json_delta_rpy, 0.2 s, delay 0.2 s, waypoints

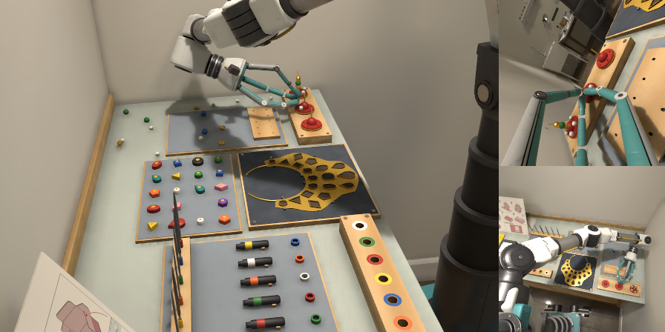R -438 -282 58, 36 86 -37, -14 -34 -93, 7, tips 0 -9 200, 9 6 200, -9 5 200. Base. Camera 787 -716 658, -83 21 -53, 27 96 -4

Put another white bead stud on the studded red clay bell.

{"arm": {"position": {"x": -1.0, "y": 1.9, "z": -6.7}, "grip": 0.00, "thumb": {"thumb_x": 0.0, "thumb_y": -0.5, "thumb_z": 0.0}, "index": {"index_x": -6.8, "index_y": -0.8, "index_z": -1.5}, "middle": {"middle_x": 6.2, "middle_y": -1.2, "middle_z": -2.0}}, "base": {"forward": -0.3, "left": 0.0, "turn_left": 0.0}}
